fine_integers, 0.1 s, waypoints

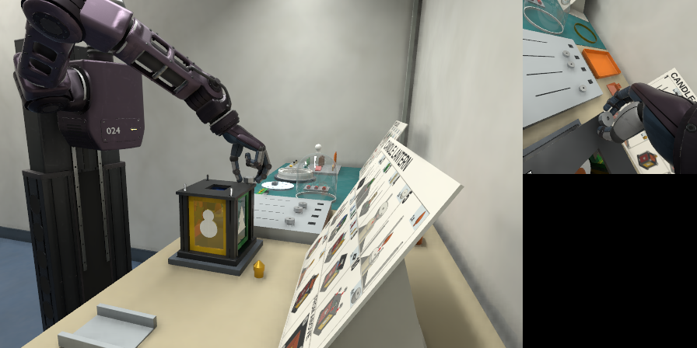R 509 26 135, 1 -2 -100, 76 65 -1, 27, tips 12 19 104, 20 59 106, 5 59 106, -9 34 52, -18 33 47. Base. Camera 900 -563 287, -51 84 -20, 85 52 2
50859,2584,13546,13064,28409,-221,2730,1216,1949,10424,2035,5935,10564,514,5943,10555,-857,3412,5198,-1809,3329,4692,0,0,0

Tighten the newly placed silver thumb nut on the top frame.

50929,2591,13614,10328,29595,-219,2688,1223,1979,10426,2050,5873,10563,564,5916,10555,-864,3390,5384,-1794,3347,4816,-7,5,1
